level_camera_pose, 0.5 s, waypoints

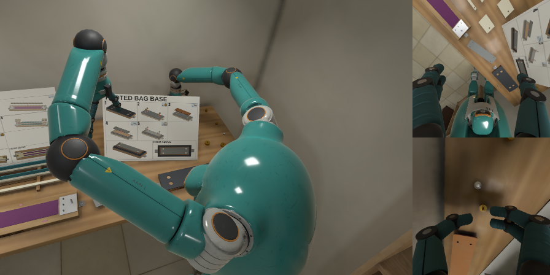R -63 859 1138, 0 100 1, 62 0 -78, 27, tips 0 -22 130, 12 21 130, -12 21 130. L -248 518 616, 0 100 0, 38 0 93, 126, tips 0 75 145, 12 -74 147, -12 -74 147. Base. Camera 1700, 9 66 74, 99 -14 0
R484715534500600501562500422027t500500500i500500500m500500500 L438630404500600500538500593126t500500500i500500500m500500500 B500500500

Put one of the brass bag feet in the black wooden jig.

R484726534500600501562500422027t500501499
